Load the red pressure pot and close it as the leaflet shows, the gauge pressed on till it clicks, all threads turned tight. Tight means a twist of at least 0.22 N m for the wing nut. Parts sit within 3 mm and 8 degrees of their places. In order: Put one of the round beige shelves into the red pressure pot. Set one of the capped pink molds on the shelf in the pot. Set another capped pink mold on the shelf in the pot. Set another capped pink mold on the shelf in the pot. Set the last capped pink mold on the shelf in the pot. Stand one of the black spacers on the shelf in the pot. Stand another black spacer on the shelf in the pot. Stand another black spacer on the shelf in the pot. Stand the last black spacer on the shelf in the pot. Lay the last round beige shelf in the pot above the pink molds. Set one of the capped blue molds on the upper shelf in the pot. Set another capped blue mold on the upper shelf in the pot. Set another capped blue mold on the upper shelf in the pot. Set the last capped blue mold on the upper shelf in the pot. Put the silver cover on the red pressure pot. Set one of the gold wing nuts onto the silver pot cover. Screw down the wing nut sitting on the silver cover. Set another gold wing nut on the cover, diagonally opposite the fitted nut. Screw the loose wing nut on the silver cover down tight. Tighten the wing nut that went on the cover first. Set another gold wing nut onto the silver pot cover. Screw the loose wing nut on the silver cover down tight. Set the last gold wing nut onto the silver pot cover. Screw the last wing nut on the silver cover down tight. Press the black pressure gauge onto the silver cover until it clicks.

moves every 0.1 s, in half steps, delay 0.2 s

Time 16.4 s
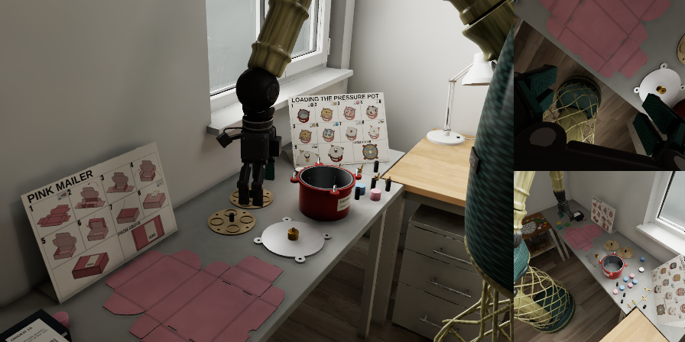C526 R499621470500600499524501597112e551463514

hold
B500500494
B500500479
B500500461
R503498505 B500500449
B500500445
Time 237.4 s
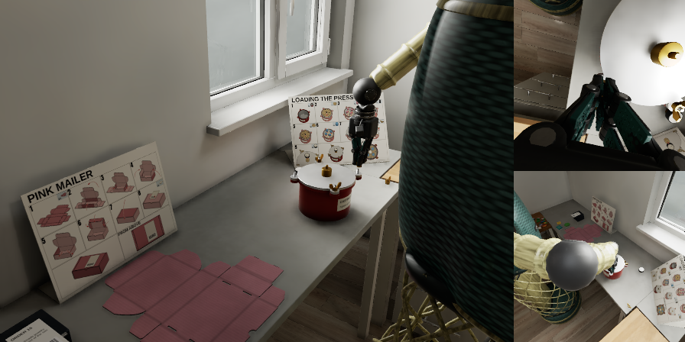C526 R585658593500600499422501563003e675519592

R500500500
hold
R500500500
hold
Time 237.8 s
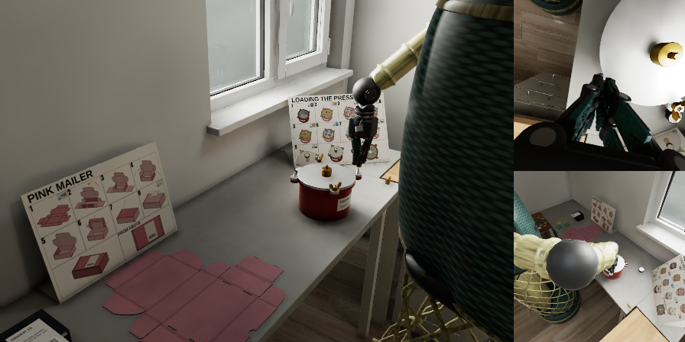C526 R585658593500600499422501563003e674519592

R499500499
hold
R497504500
R496508502
R496510502
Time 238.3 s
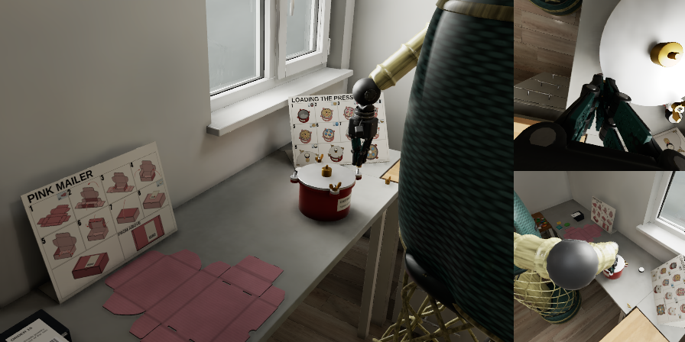C526 R584658593500600499422501563003e674519593

R499512501
R501514499
R500512497
R499512499
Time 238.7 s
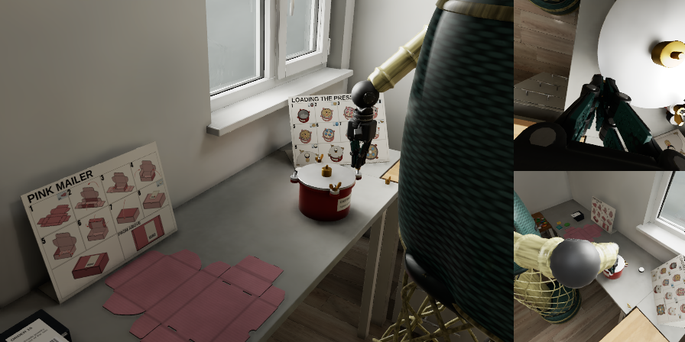C526 R584660594500600499422501563003e673520593

R500510500501502501500
R500506500501514501500
R500500500500532500500e504508501
R499500499500552500500
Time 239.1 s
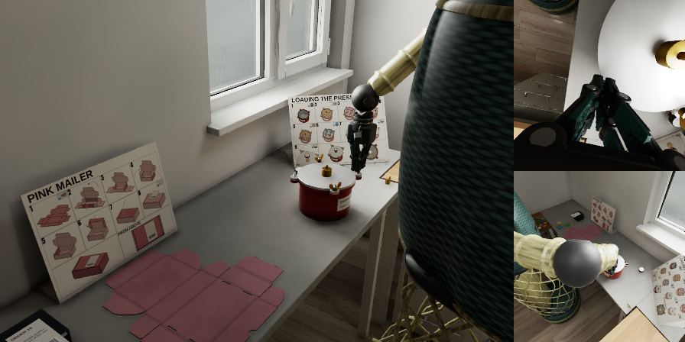C526 R584663594500600499423500564003e672521594

R499500499500562500500
R499500499500542500500
hold
hold
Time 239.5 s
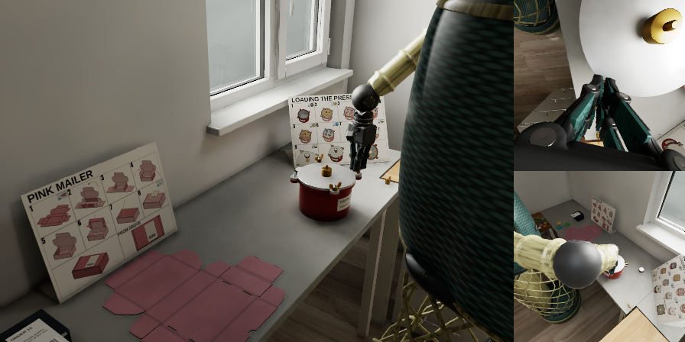C526 R584663594500600499452501588003e672522594

hold
R499500499500514500500e503506500
R499500499500532500500
R499500499500560500500e503502500
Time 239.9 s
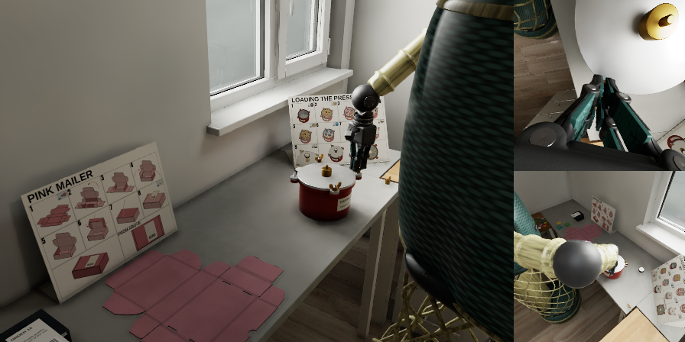C526 R584663594500600499455501590003e672522594

R499500499500586500500e504506501
R499500499501598501500
R499500499501600501500e503500500
R499500499499584501500
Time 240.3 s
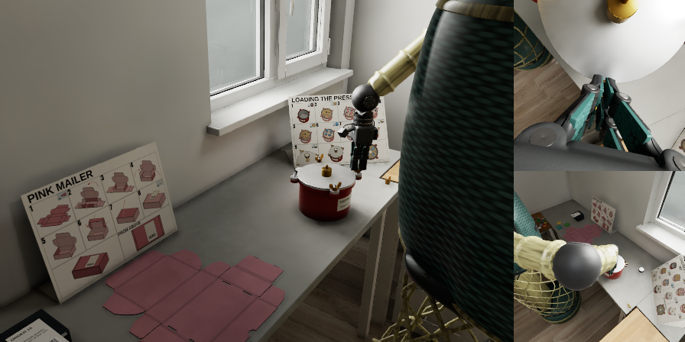C526 R584663594500600499505501600003e673523594

R499500499500556503540
R499500499501530501500
hold
hold
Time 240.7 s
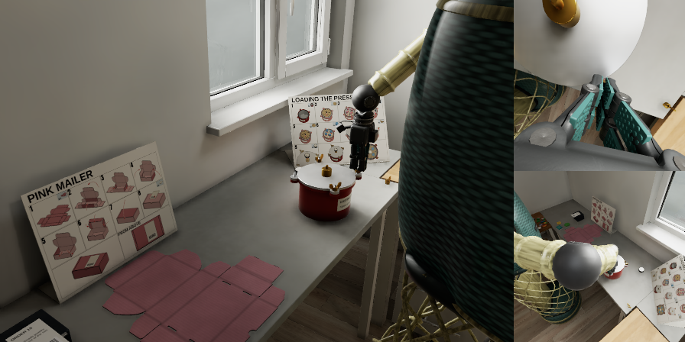C526 R584663594500600500555500583011e673522594

R501498499
R513496485500496500500e521502497
R532490461500492500500e539498492
R534490456500490500500
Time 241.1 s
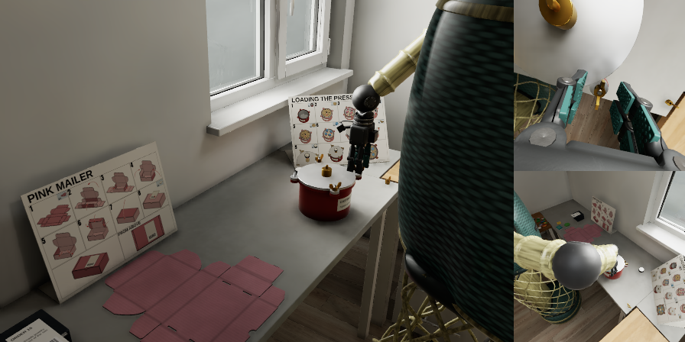C526 R584663593499600500557500582046e673522594

R522494466500488500500
R504500471500488500500
R491502471499488499500
R481500467499488499500
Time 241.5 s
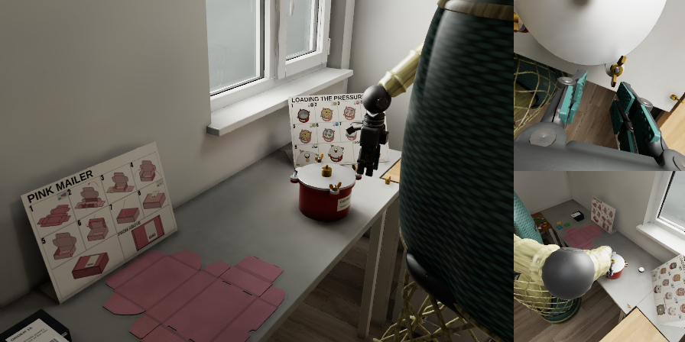C526 R590661585499600500550500587046e679521592

R476500467500490500500
R471498482500490500500e471502506
R466500507500488500500e473504506
R449500524500488500500e455504508
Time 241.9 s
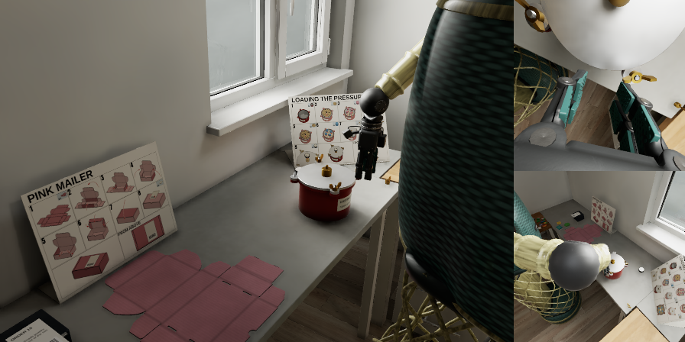C526 R586662579499600500543500590046e674520593

R428500529500488500500e434504511
R432500525500488500500
R461500519500488500500
R493498520500488500500
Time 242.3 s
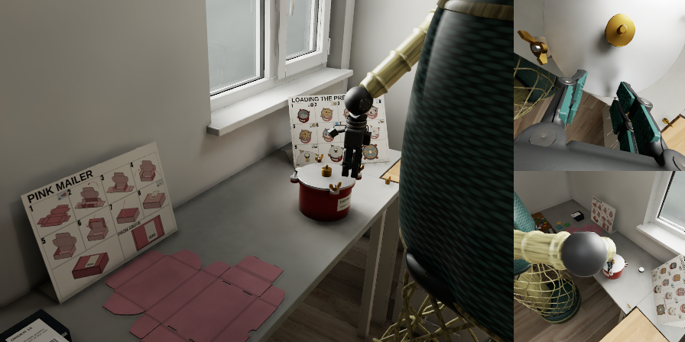C526 R574662584500600500535500594046e664521595

R509498529499488501500
R519500536499488501500
R523500537501490501500e532506497
R531500520503490500500e535504497
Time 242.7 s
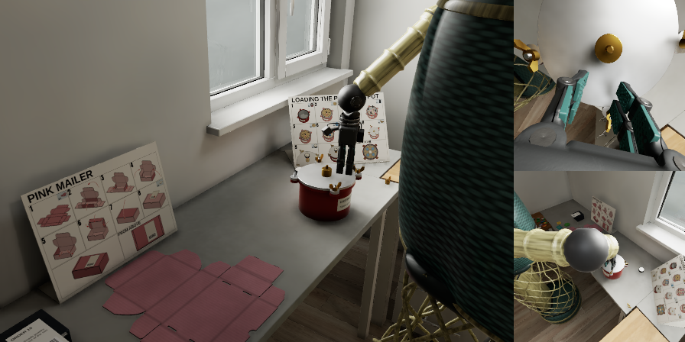C526 R572662589499600499526501597046e660521595

R541500496501488499500
R559500483500488500500
R583500486500490500500e577496483
R577500486500490500500e574500483
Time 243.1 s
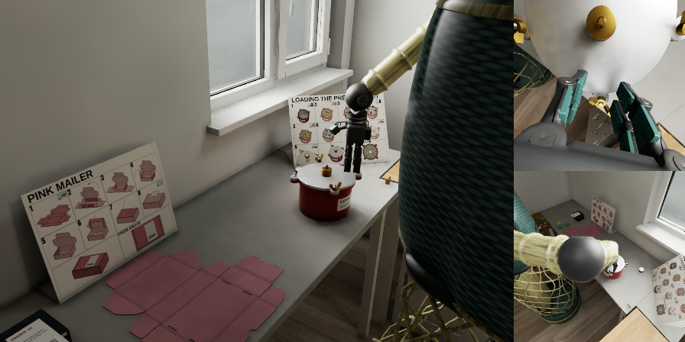C526 R580662592499600499517501598046e668522595

R546500485500488500500e542502489
R516500479500488497500e513498498
R501500469500490497500
R495500461500490500500
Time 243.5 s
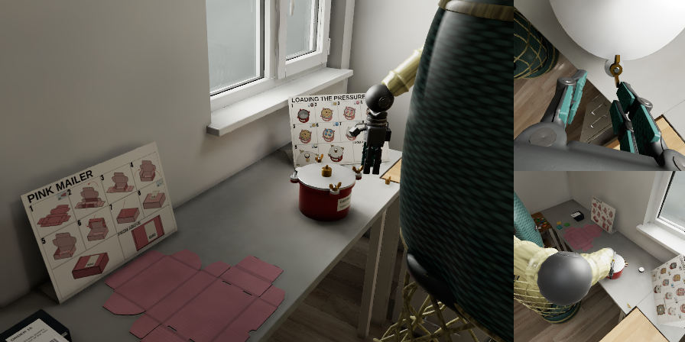C526 R593662589499600500509500600046e682521591

R491500457500488500500
R481500470499488499500
R466500493499488499500
R444500503500488500500e445500510
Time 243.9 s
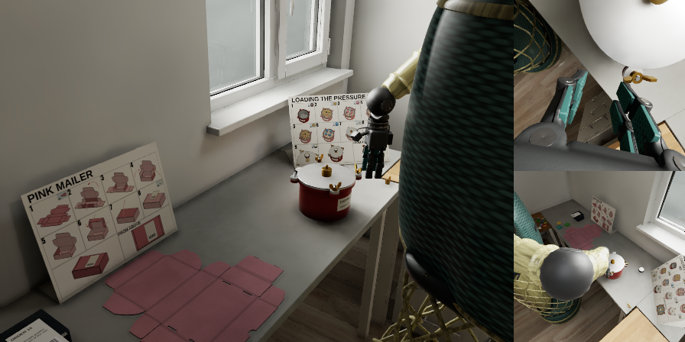C526 R592662581499600500501500600046e680521592

R419498497500488500500e426504514
R426498495500488500500
R458498502500488500500
R485500516501490501500
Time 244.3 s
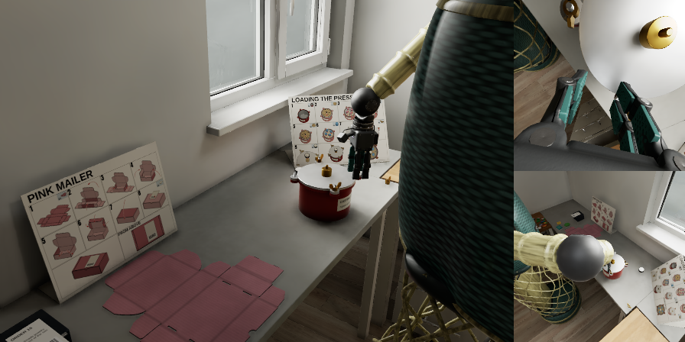C526 R579662581500600499492501600046e668521594

R496500529500490503500
R501500538499488501500
R507500544500488500500
R519500533501488499500e528506499
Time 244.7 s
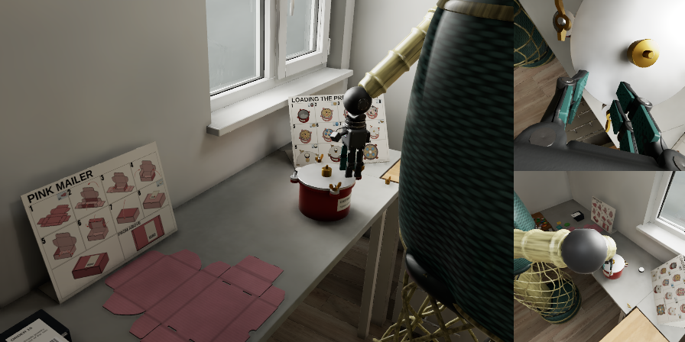C526 R575662585499600499484501599045e662521595

R536500514501488499500
R535500500500492500500
R521500497
R506500500
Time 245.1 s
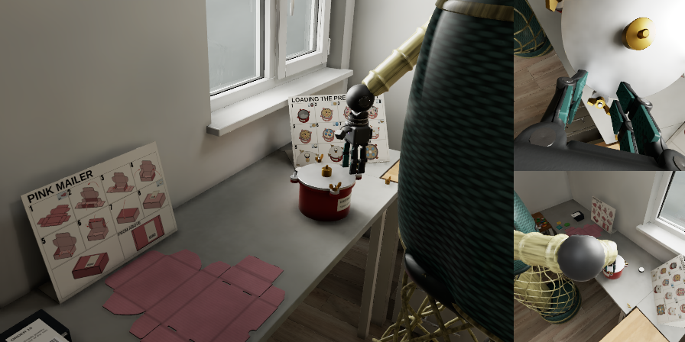C526 R580662590500600499475501597046e668521594

hold
hold
hold
R539498514500496500500
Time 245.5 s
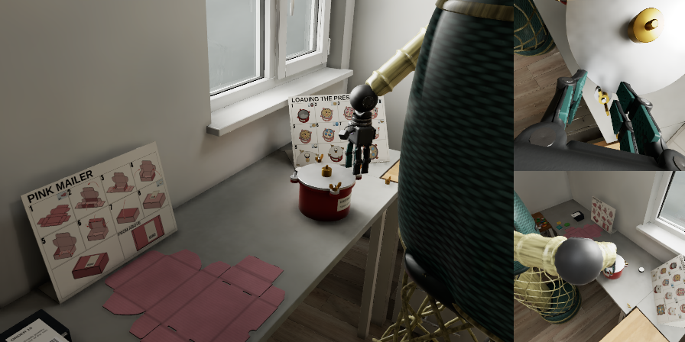C526 R582662590500600499474501597046e670521594

R572500525500490500500e576500485
R567500515500488500500e567502485
R541500499500488500500e538502491
R519500482501488499500e521498495
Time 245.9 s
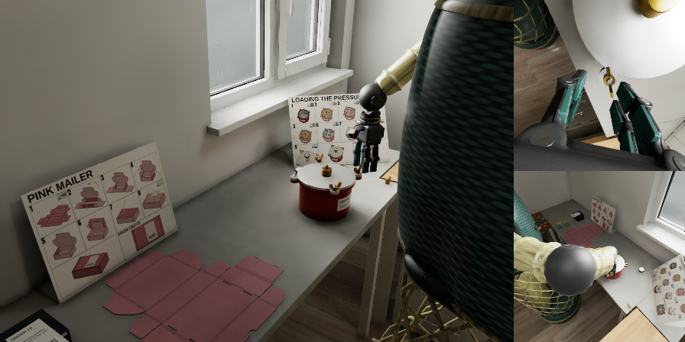C526 R592662593500600499470501595046e678521592

R511500470501490499500
R509500460500490500500
R505498459500488500500
R486500471500488500500
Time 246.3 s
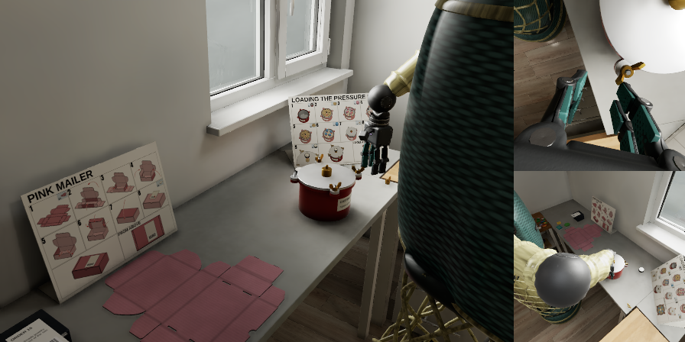C526 R596662590500600500462500593047e684521591

R464500484499488499500
R439500475499488499500e436500515
R424500462500488500500e423502517
R442498472500488500500e438502512
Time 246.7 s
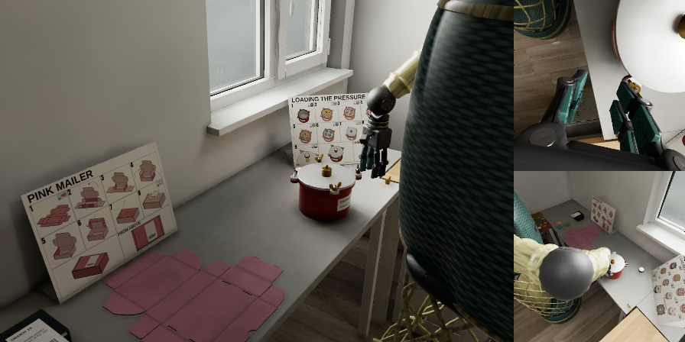C526 R592662584500600499454501589046e680520591

R466498493500488500500
R484500515500490500500
R485500529500490500500
R484500536500488500500
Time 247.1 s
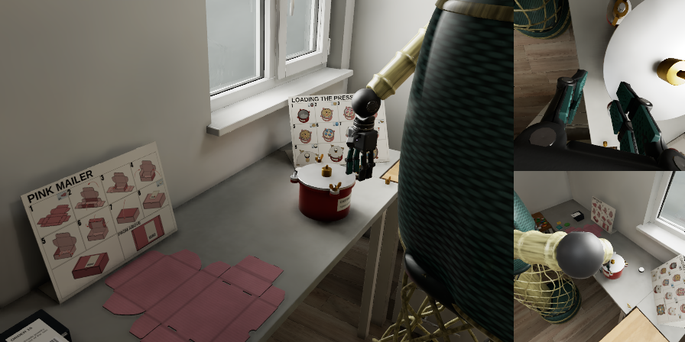C526 R581662580501600499446501584046e667520594

R489498539501488501500e507508501
R513498533501488501500e527506497
R538500529500488500500e538502494
R557500541500488500500e559504491
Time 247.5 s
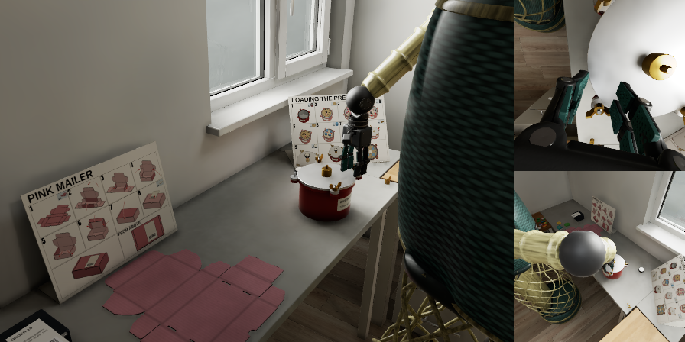C526 R579662587500600499439501580046e665520594

R564500555500490500500
R555502541500490500500
R535500515500488500500
R524498492501488499500
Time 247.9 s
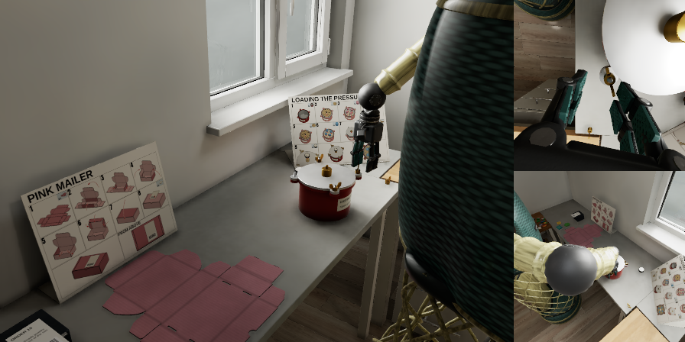C526 R591662597500600499433501574046e677521592

R526500477501490499500e525500493
R527500467500490500500e526502492
R521500465500488500500e519500493
R498500469499488499500e493498502
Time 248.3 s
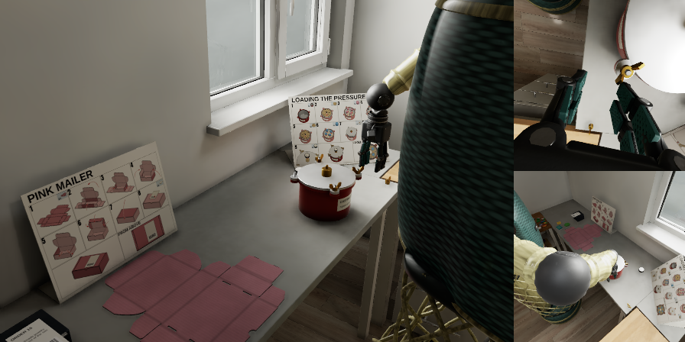C526 R597662595500600500427500568047e684521591

R471500469499488499500e465496509
R452500452501488499500e447494514
R448498435501488499500e444496514
R461498451500488500500e454498510
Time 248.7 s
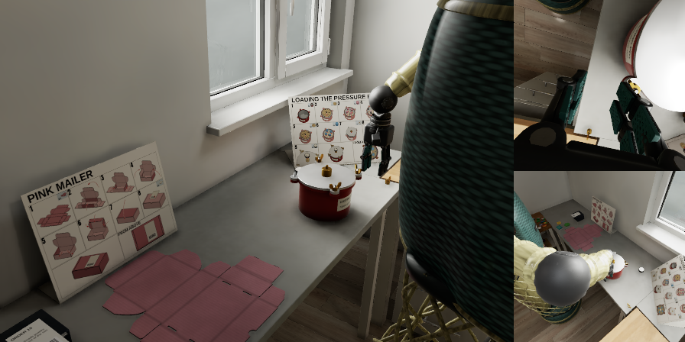C526 R595663588500600499421500561046e683520591

R473500479499490501500
R476500506499490501500
R473500518500488500500
R469500529500488500500
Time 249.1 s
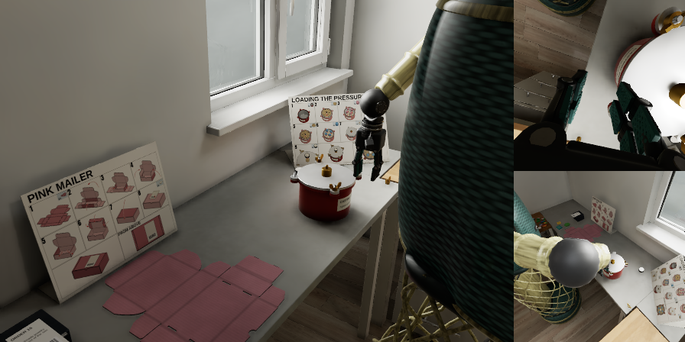C526 R587663579500600499416501555046e673520593

R475498537500488500500e486504504
R504498547500488500500e517506499
R531502555500488500500e537506495
R519506541500480500500e520508499
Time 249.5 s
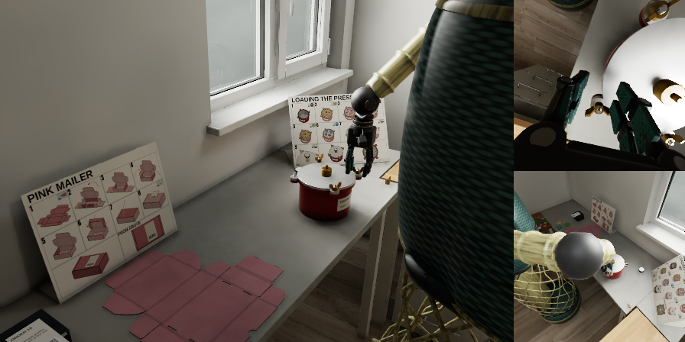C526 R582662586501600499411501546046e668519594

R493506520500464500500
R485504505501440499500
R493502499501426499500e494500500
R500498497500450500500
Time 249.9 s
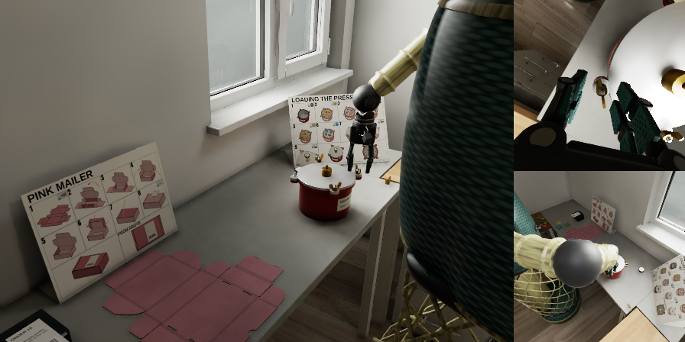C526 R585664594500600499403501526046e671521594

R504498498500482500500
hold
R497500500500500500460
R494500497500500500460
